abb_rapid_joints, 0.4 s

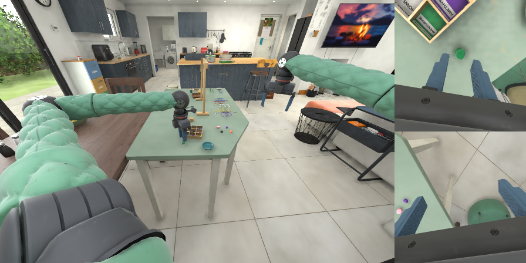R joints 100 4 -87 61 97 -98 58, 909 160 190, 0 0 -100, 0 -100 0, 110. L joints -28 92 29 129 92 -89 20, 531 489 45, 0 0 -100, -34 -94 0, 34. Torso joints 451. Camera 130 62 469, 64 52 -56, 63 -78 0
T_ROB_R: MoveAbsJ [99.8,4.0,-87.1,61.0,96.6,-97.5,57.8], vmax, fine, tool0;
T_ROB_R: g_MoveTo 110.0;
T_ROB_L: MoveAbsJ [-27.7,92.5,29.0,129.4,92.1,-89.1,20.5], vmax, fine, tool0;
T_ROB_L: g_MoveTo 34.4;
Set_torso [451.0];

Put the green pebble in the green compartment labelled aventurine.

T_ROB_L: MoveAbsJ [-28.0,93.1,26.8,129.2,90.9,-86.9,47.7], vmax, fine, tool0;
